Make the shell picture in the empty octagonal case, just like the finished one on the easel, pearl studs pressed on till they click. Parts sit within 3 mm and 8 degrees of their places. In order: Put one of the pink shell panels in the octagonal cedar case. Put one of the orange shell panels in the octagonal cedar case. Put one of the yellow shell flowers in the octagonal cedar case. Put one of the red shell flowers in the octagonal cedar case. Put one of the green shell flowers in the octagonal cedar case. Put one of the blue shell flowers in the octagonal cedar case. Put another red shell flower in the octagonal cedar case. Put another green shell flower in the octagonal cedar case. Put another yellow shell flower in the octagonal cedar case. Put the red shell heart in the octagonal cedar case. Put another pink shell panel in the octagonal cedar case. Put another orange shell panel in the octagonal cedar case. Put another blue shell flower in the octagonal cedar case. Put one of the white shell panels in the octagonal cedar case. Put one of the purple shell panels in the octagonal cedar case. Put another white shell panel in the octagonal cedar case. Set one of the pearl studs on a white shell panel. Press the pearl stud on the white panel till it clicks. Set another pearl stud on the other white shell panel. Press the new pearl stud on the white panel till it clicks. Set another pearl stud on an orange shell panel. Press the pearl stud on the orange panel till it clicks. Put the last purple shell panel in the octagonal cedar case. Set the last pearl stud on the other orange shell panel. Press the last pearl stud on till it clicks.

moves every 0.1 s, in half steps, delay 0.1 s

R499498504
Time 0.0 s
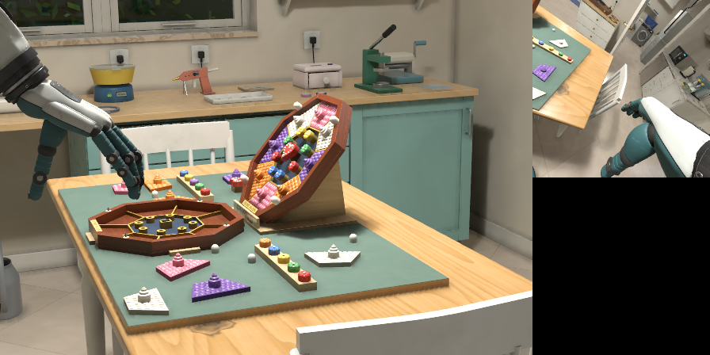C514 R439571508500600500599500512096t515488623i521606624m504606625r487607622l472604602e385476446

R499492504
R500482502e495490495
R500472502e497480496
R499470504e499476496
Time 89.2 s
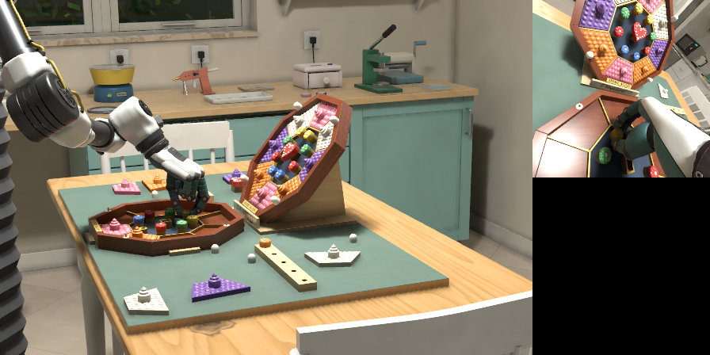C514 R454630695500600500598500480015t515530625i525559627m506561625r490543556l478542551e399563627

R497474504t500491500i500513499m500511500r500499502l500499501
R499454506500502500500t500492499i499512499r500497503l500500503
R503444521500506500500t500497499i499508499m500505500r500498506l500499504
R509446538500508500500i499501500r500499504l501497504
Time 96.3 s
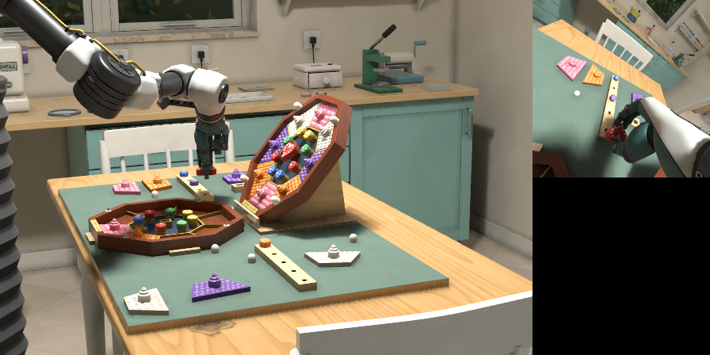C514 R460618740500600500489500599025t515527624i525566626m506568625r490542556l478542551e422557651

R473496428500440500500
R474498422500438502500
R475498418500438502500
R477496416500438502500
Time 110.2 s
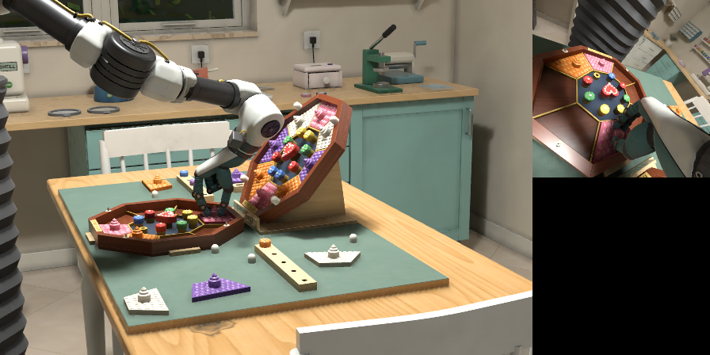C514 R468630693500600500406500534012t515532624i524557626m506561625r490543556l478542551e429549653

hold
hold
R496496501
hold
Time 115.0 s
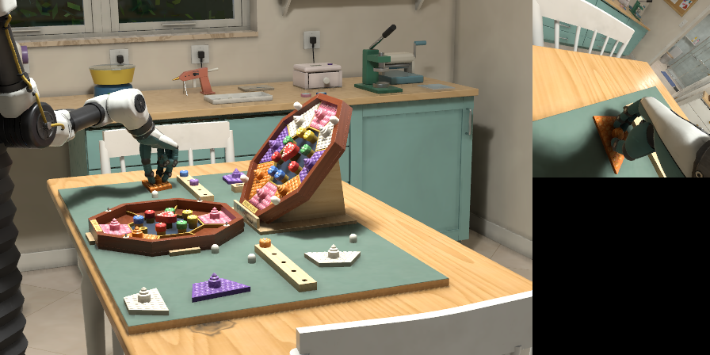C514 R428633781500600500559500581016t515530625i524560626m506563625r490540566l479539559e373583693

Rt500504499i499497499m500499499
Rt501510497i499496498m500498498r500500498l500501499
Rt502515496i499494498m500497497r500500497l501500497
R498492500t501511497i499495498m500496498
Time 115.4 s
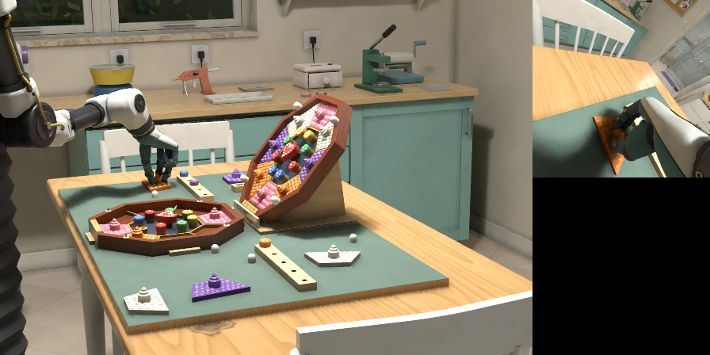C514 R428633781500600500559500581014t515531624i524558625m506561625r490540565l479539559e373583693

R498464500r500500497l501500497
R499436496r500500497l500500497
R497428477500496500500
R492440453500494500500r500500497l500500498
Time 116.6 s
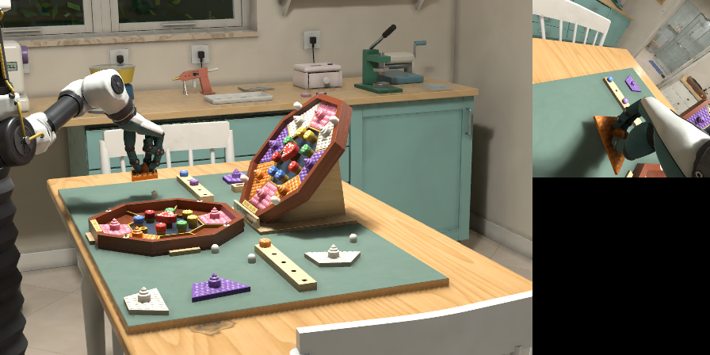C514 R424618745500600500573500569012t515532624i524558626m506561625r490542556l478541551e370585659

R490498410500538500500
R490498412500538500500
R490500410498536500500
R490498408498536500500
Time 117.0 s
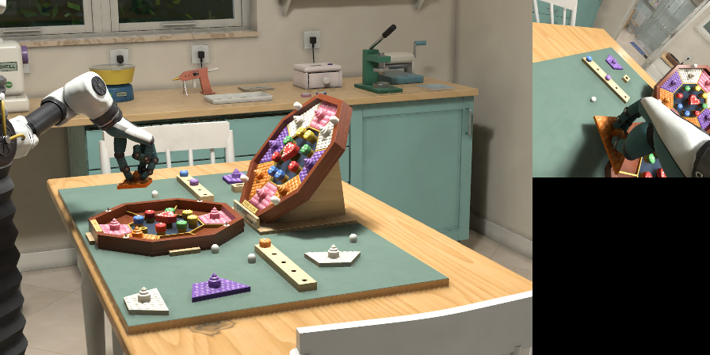C514 R422618726500600501588500547012t515532624i524558626m506561625r490543556l478541551e365581643

R489500404500536500500
R489504402500534500500
R489514414498526500500
R493524432498516500500
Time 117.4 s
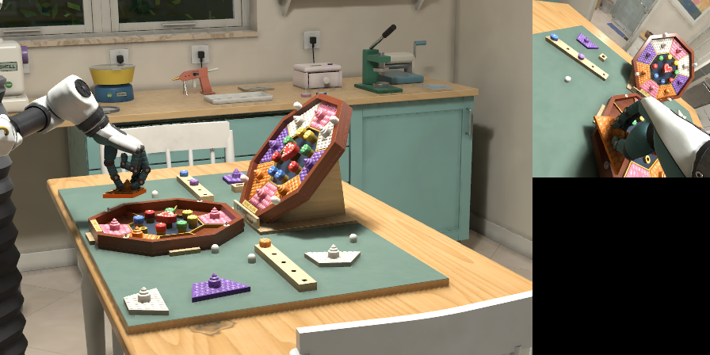C514 R420619706500600501597500524012t515532624i524558626m506561625r490543556l478541551e363573626

R495526465500508502500
R497520490
R499510504
R499504504498500500500
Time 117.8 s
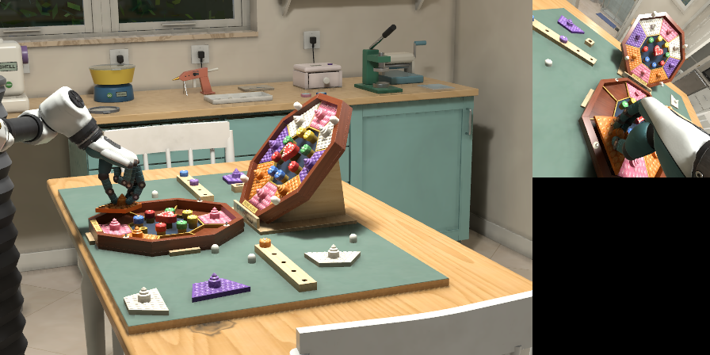C514 R419624696499600501599500516012t515532624i524558626m506561625r490543556l478541551e363568619

hold
Rt501512497
hold
hold
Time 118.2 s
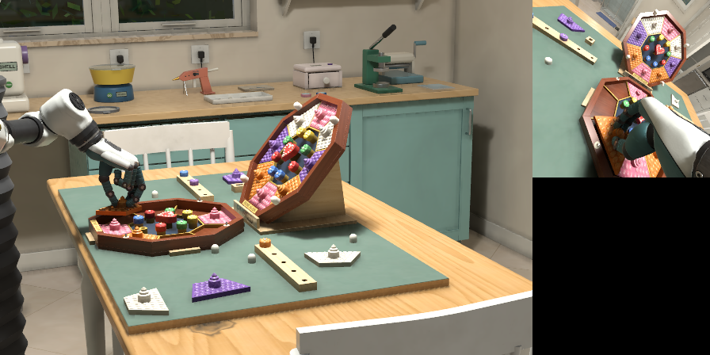C514 R419625696500600500599500516012t515532624i524558626m506561625r490543556l478541551e363568619

hold
R499496506
hold
R499498506
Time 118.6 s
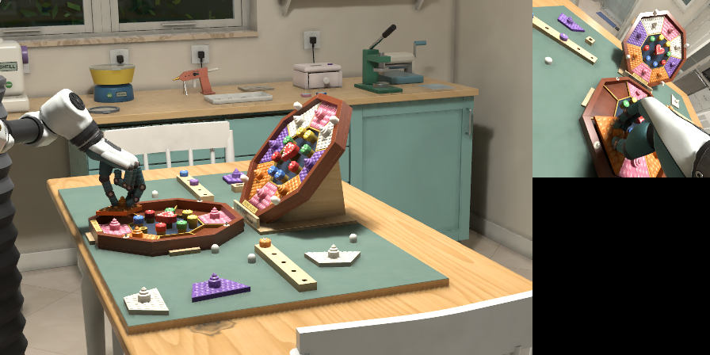C514 R419624697500600500599500516013t515532624i524558626m506561625r490543556l478541551e363568619

hold
hold
hold
R500500500
R502502498
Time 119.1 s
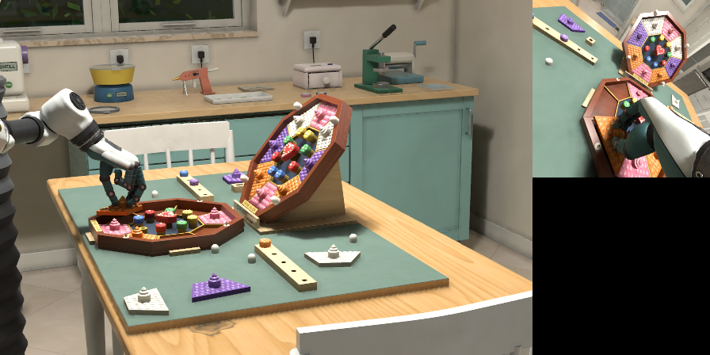C514 R420625697500600500599500516013t515532624i524558626m506561625r490543556l478541551e363568619

R504506499500502500500
R502508500
R500510502
R498510502
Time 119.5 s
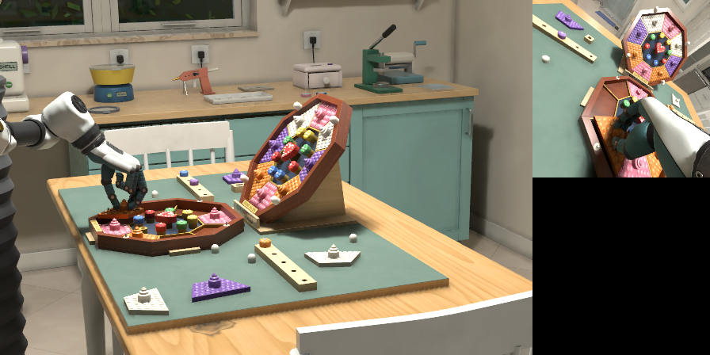C514 R420626696499600500599501515013t515532624i524558626m506561625r490543556l478541551e364568619

R498510502
R498510502
R499508504
R499508504
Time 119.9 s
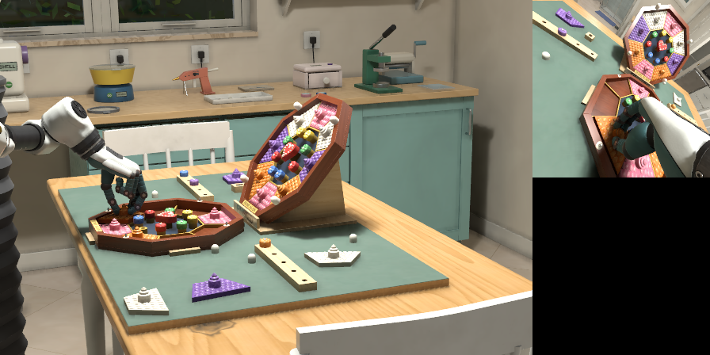C514 R420629696499600500599500515013t515532624i524558626m506561625r490543556l478541551e363569620

R498510502
R500498502
hold
R500498502
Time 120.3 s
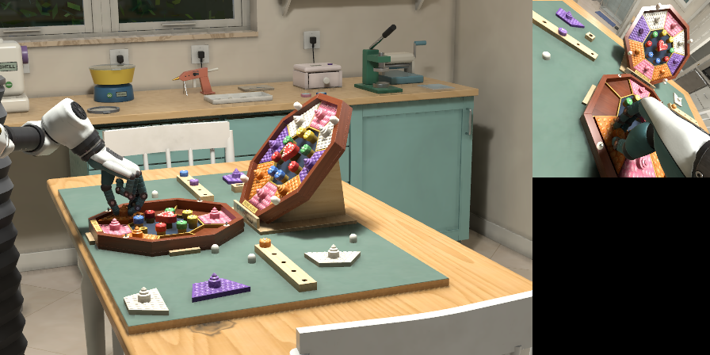C514 R420629696500600500599500515012t514532624i524558625m505561625r490543556l478541551e363569620

hold
hold
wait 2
R497498504
R495496505
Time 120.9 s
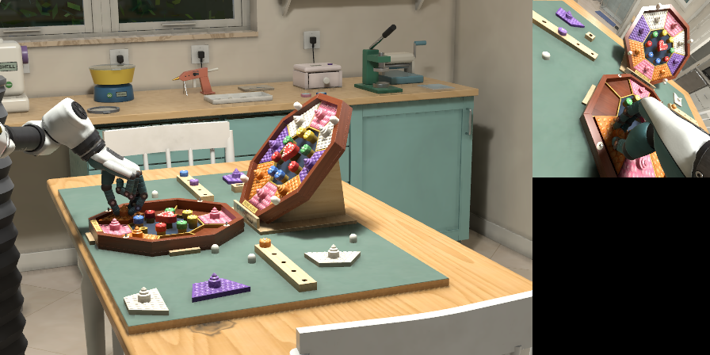C514 R420629696500600500599500515012t514532624i524558625m505561625r490543556l478541551e363569620

R495496507
R495496507500498500500
R495500507
R497506504
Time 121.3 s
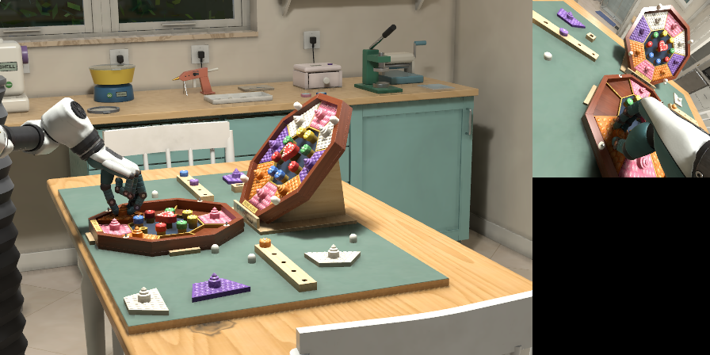C514 R420629697500600500599500516012t514532624i524558625m505561625r490543556l478541551e361570621

R500510502
R500510502
R499508504
hold
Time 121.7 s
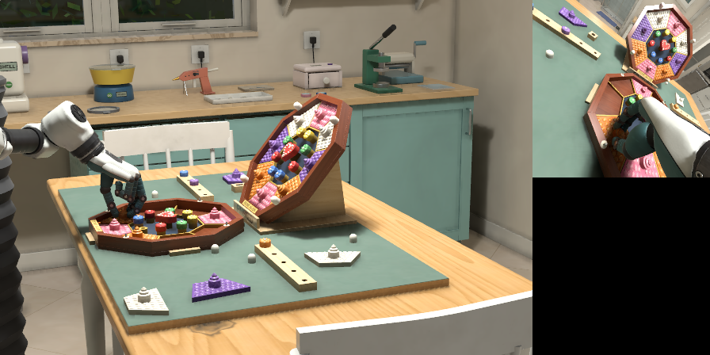C514 R419631697500600500599500516012t514532624i524558625m505561625r490543556l478541551e361570622

R498498502
hold
R500498502
hold
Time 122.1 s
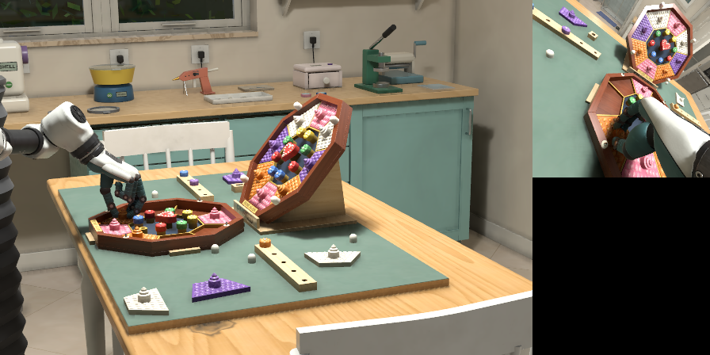C514 R419631697499600500599500516012t514532624i524558625m505561625r490543556l478541551e361570621

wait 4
R498498502
R498500502
R498504502
hold
R500498502
R500498502
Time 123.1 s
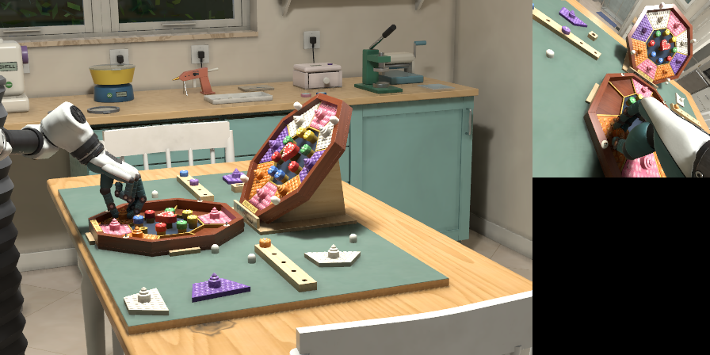C514 R419631697500600500599500516012t514532624i524558625m505561625r490543556l478541551e361570621

hold
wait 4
R500498502
hold
R502500502
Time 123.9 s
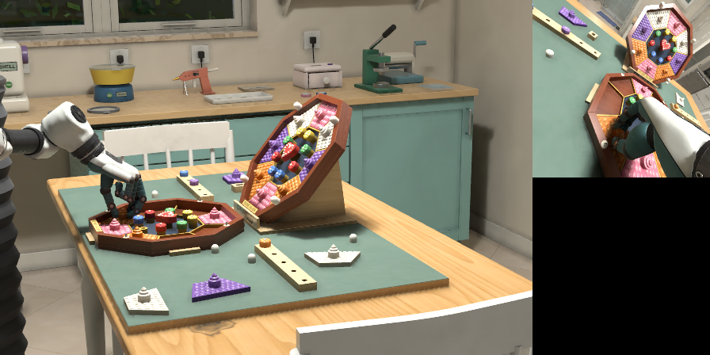C514 R419631697499600500599501516012t514532624i524558625m505561625r490543556l478541551e361570621

R500504502
R500504502
R500498502
hold
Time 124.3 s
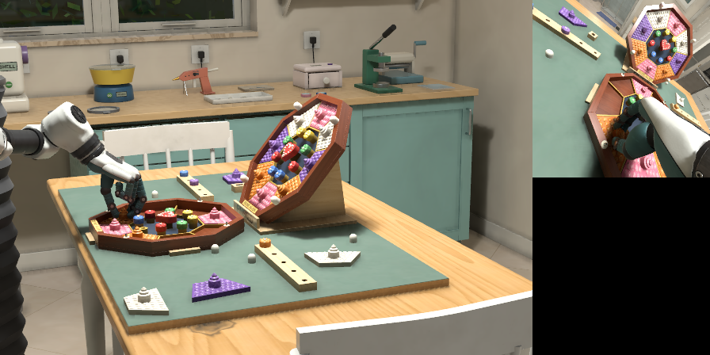C514 R420631697500600500599500516012t514532624i524558625m505561625r490543556l478541551e362570621

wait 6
R499498504
R499502504
R500506502
R500498502
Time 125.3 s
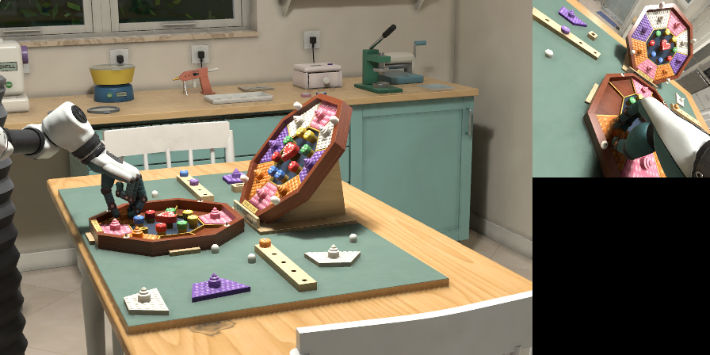C514 R420631697500600500599500516012t514532624i524557625m505561625r490543556l478541551e362570621

hold
hold
hold
hold
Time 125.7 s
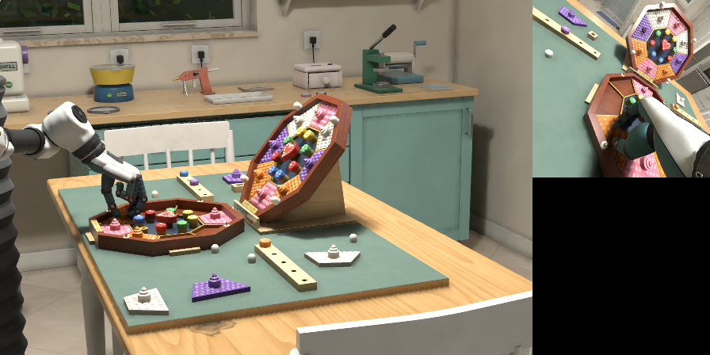C514 R420631697499600500599501516012t514532624i524557625m505561625r490543556l478541551e362570621

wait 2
R500498502
R500496500
R500500500
R500506500t501514495i499495498m501494497
hold
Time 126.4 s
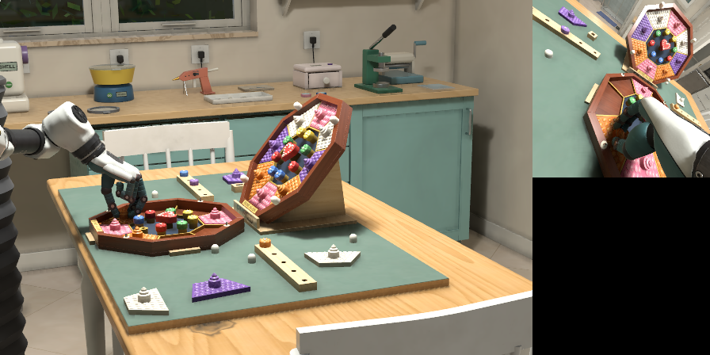C514 R420631697500600500599500516012t514532624i524557625m506561625r490543556l478541551e362570621

R500498502
hold
hold
hold
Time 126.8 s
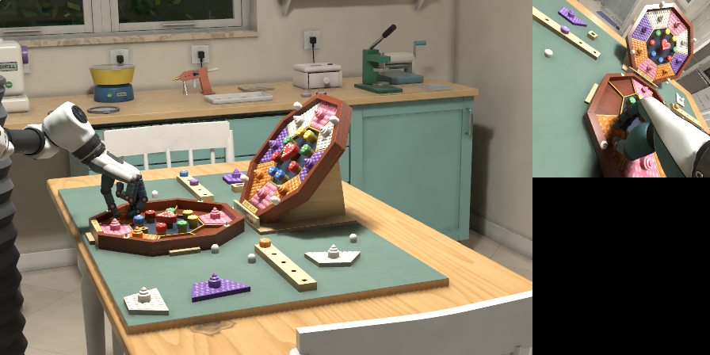C514 R420631697499600500599501516013t514531624i524557625m507561624r490543556l478541551e362570621

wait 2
R500496502t501510498i499497500m500496499l500501500
hold
R502498502i499496499
R502502502t501511497m499495498
R500506502t501513496i499495498m499495498
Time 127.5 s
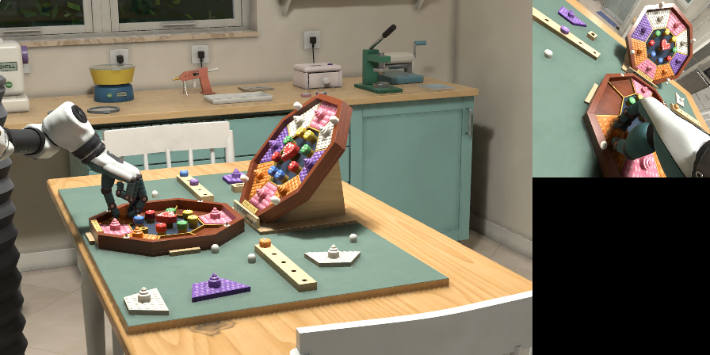C514 R420631697499600500599501516013t515531625i524557626m507561625r490543556l478542551e362570621

R500498502t502514495m499494497
hold
Rt502514496
hold
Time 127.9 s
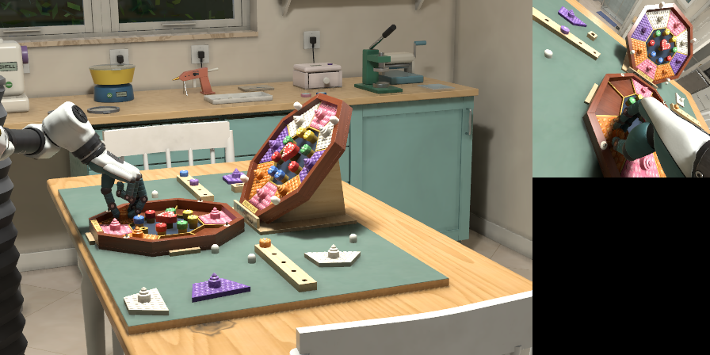C514 R420631697499600500599501516013t515531624i524557625m506560625r490543556l478542551e363570621

hold
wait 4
Rt501514496m500495498
R500496502t501507498i500498499m500498499
Rt500499500i500501500m500501500
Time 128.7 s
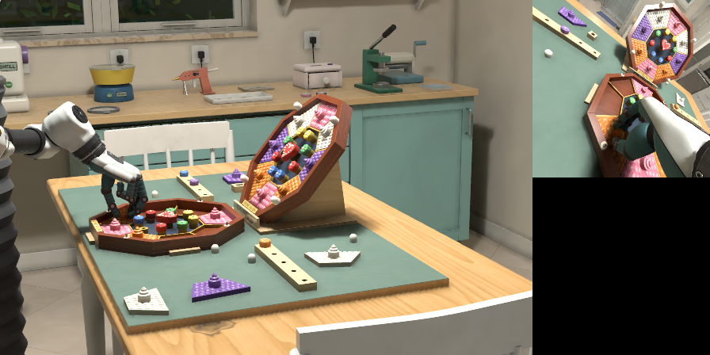C514 R420631697499600500599501516013t515531624i524557625m506560624r490543556l478542551e362570621

Rt500497500i500502500m500502500
R500492502t500496500i500504500m500504500
R500474502t500491500i501514500m500510500r500498502l500499502
R499454506t500491500i500513500m500508501r500499504
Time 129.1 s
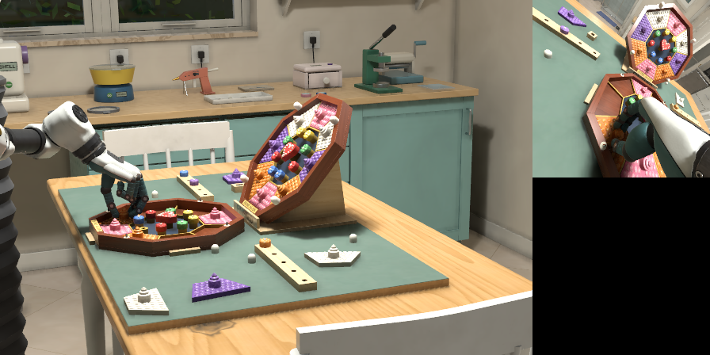C514 R420630697499600500599501516019t514527624i524560625m506564625r490543556l478542551e363569620

R503442525500496498500t500496500i499509500r500498507l501498505
R510444548498492500500m500502500l501497504
R518462579498484500500r500499503l501498505
R523480602500480500500r500500502l501499504
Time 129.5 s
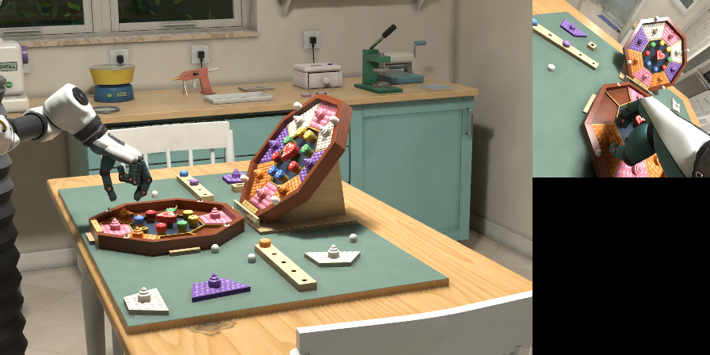C514 R421621701500600500598500518035t514521624i524571625m506571625r490541562l478540555e365571623

R523492612500478500500r500500502
R523496612500478500500r500500502
R523498612500476500500r500500502
R524496610500476500500
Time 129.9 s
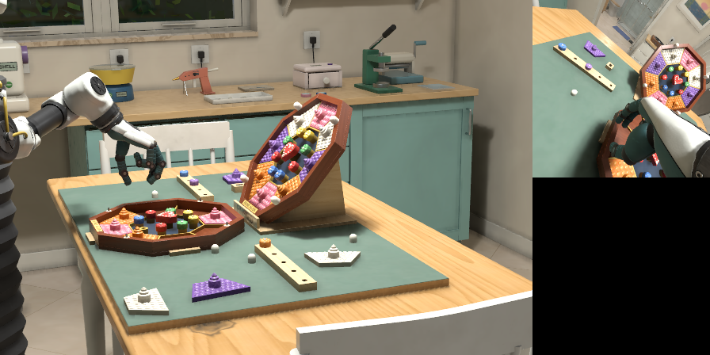C514 R427619725500600500594500535034t515522624i523571625m506571625r490541565l479539559e369583648

R524496610500478500500r500499501
R524498610502478498500
R524498610502478498500
R526496610500478500500
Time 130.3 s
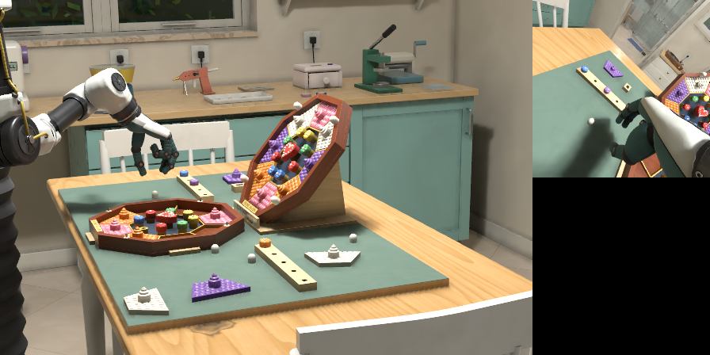C514 R432619745500600500588501548034t515522624i523571625m506571625r490540566l479539559e372585664

R524496610500478500500
R523496612502476500500
R524498610502478500500
R524498608500478498500
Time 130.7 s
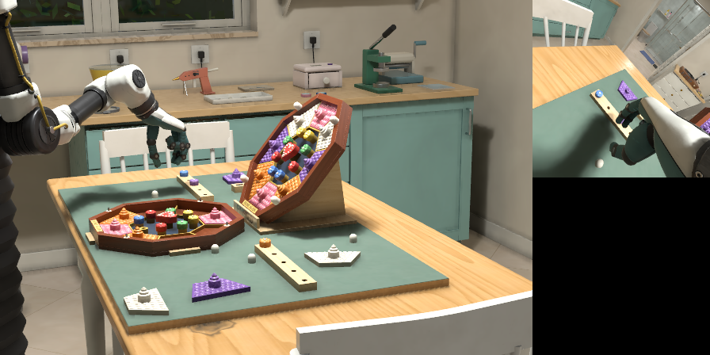C514 R438619771499600500577501563034t515522624i523571625m506571625r490540566l479539559e379582690

R522510604500478498500
R520524595502480498500
R513538566502486500500
R505542535502492500500
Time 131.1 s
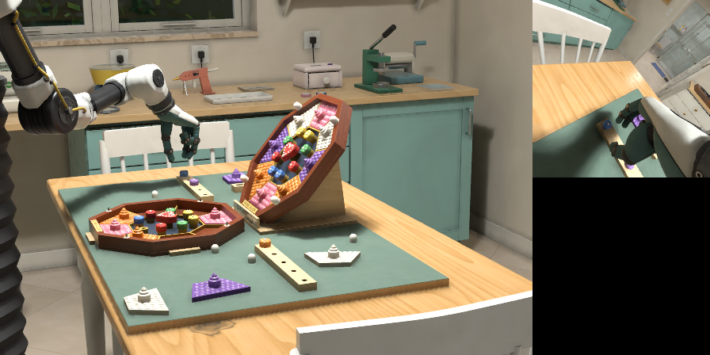C514 R442621789500600499568501573034t515522624i523571625m506571625r490540566l479539559e383577704

R501528510
hold
hold
hold
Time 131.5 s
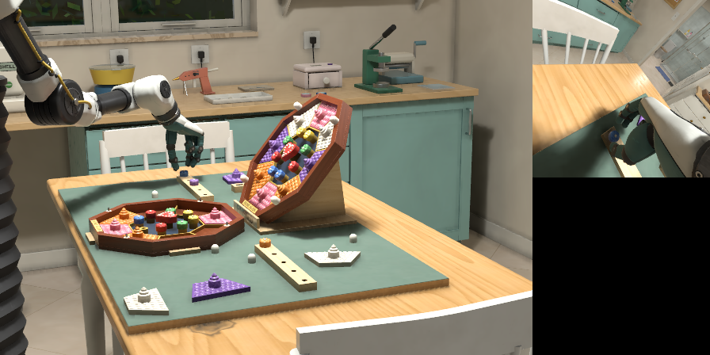C514 R443627794499600500566500576034t515522624i523571625m506571625r490540566l479539559e384574709

hold
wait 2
R499496496
hold
hold
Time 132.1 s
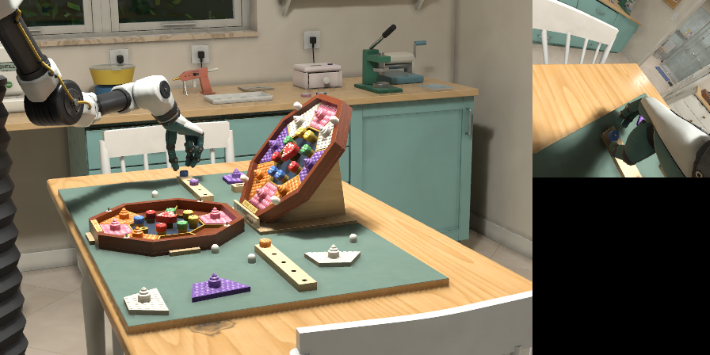C514 R443627794500600500566500575034t515522624i523571625m506571625r490540566l479539559e384574708

hold
R498508498t500505500i500495500m500496500
R498520498
R498520498t500505500i500495500
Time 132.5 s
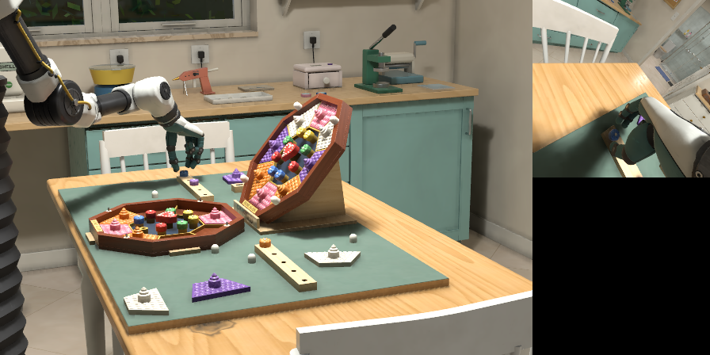C514 R444630794500600500566500575028t515525624i523568625m506569625r490540566l479539559e384574708

R498512500t500504500i500495500m500496500
Rt500504500i500495500m500496500
R496498499t500504500i500495500m500496500
Rt500504500i500495500m500496500
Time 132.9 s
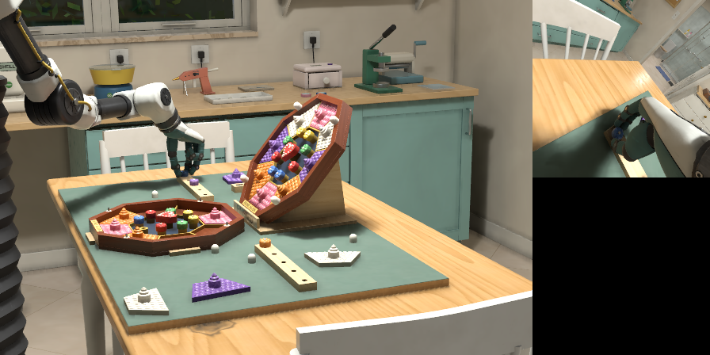C514 R444632794500600500566500575018t515530624i523563626m506564625r490540566l479539559e384574709

Rt500504500i500494500m500496501
Rt500499500i500499500m500496501
Rm500498500
Rt501507498i499496498m500499498
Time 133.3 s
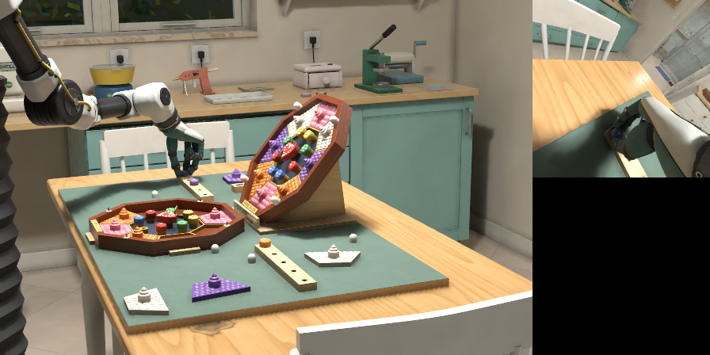C514 R443632794500600500566500575017t514529625i524561626m506561626r490540566l479539559e384574709

R498494498t502513497i499493498m500497498r500500497l500501498
R498474498l501500497
R497452496r500500497
R486438486500492498500t501509497m500496498r500500497l501500498
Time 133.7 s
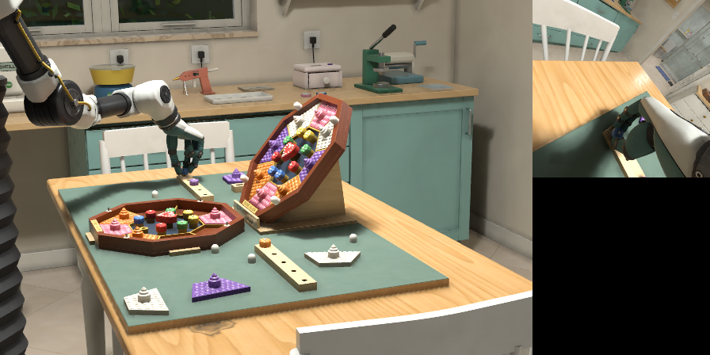C514 R444629794500600500566500575014t515532624i524561626m506562625r490540563l479539557e384574708

R472442468500484500500r500500497l500500498
R456456450500474500500t501510497i499493498l500500498
R446474434500468500500t501511497m500496498r500500497l500500498
R441490430500464500500t501513496i499492497m500495498l500501498
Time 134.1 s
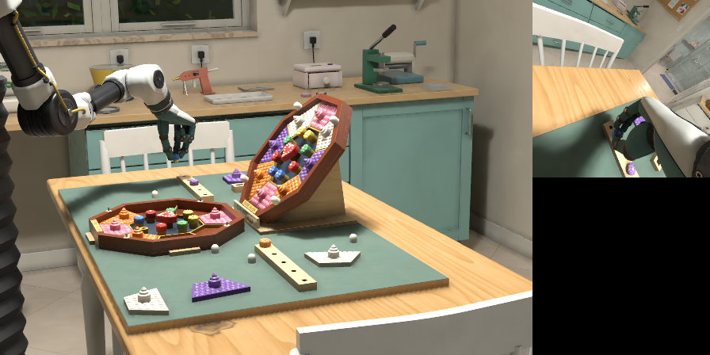C514 R436619784500600500553500585014t515531624i524560626m506561625r490540560l479539554e382580696

R441496430500464500500r500501497l500501498
R449498441498470500500l500501498
R463498457498478502500
R481498479500486502500r499501499l500501499
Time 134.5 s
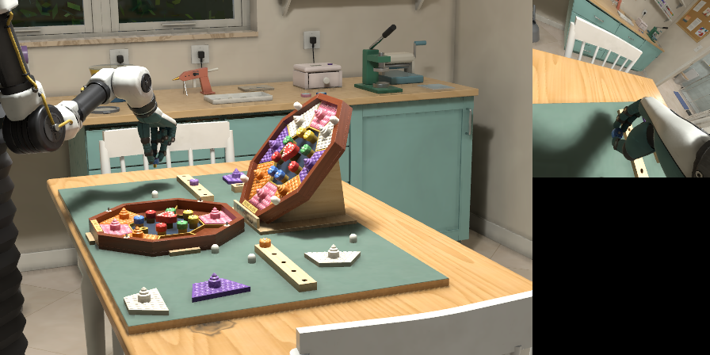C514 R426618772501600500534500594013t514532624i525559625m506561625r490541557l479540552e379584682

R493498493t502511497i498494498l500501499
Rt502509498m500497499r500501499
Rr500502499l500501499
hold
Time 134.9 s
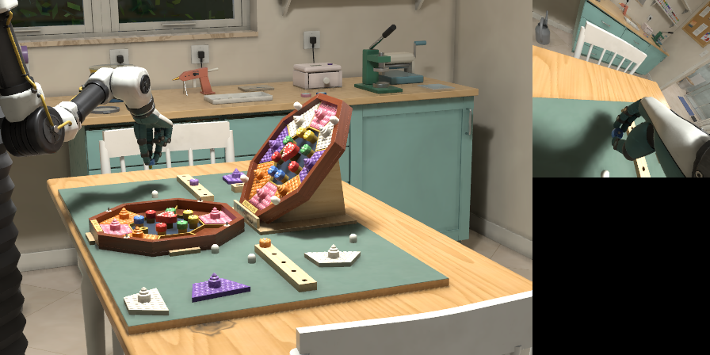C514 R425619771500600500531500595014t515532624i524560625m506561625r490541556l478541551e380584680

B500500497
B500500489
B500500477
B500500465
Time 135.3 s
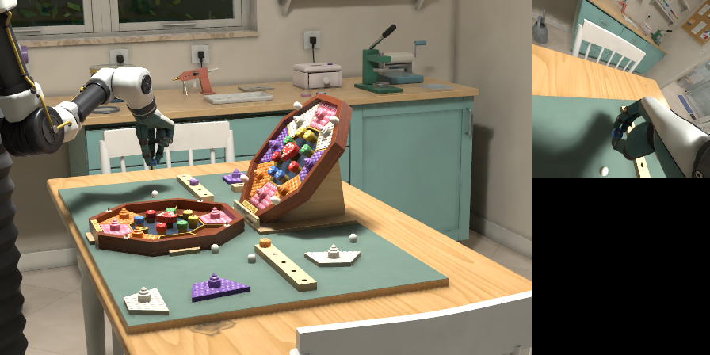C514 R427619769500600500534500594014t515531624i524560625m506561625r490543556l478542551e380584680

B500500454
B500500445
B499500436
B499499430
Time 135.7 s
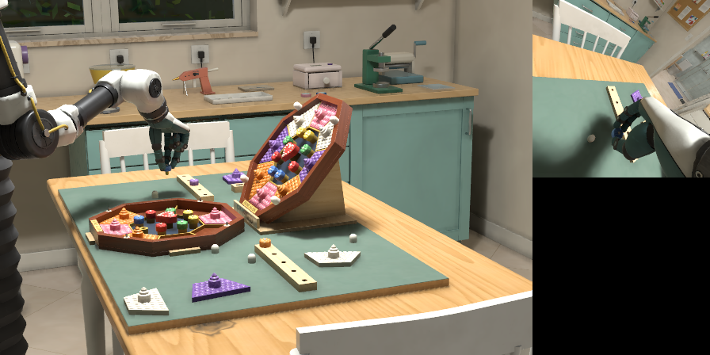C514 R440619749500600500550500587014t515531624i524560625m506561625r490543556l478542551e377584669

R496496499 B500499426
B500500424
B500500425
B500500428
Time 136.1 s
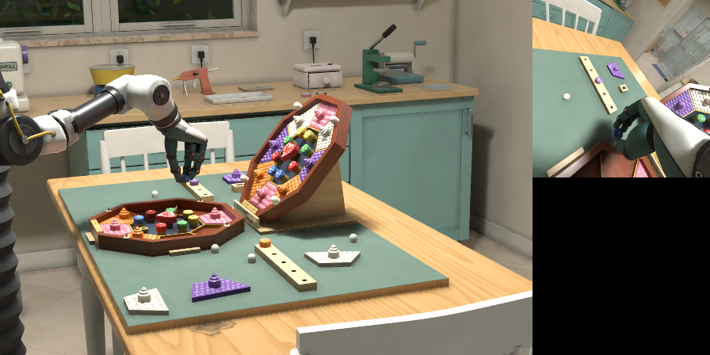C514 R452619719500600500568500573014t515531624i524560625m506561625r490543556l478542551e372584656

B499500430
B499500437
B500500445
B500500454
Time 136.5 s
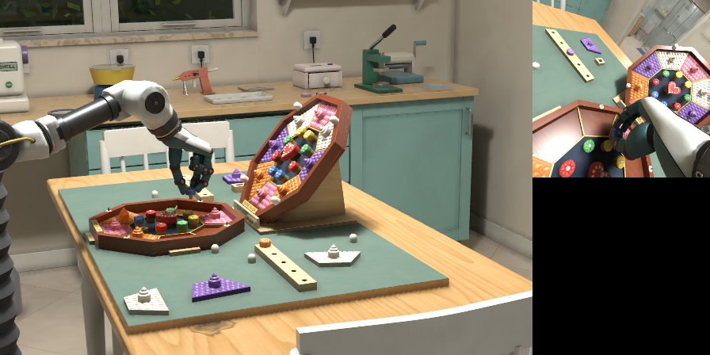C514 R456618692500600500581500559014t515531624i524560625m506561625r490543556l478542551e365584646

B500499465
B500499476
R500498502 B500500489
hold
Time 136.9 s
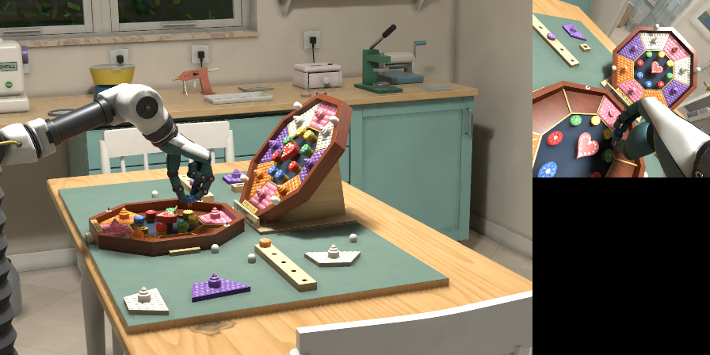C514 R456619682500600500585500552014t515531624i524560625m506561625r490543556l478542551e362584642

hold
hold
hold
hold
R482496496500494500500
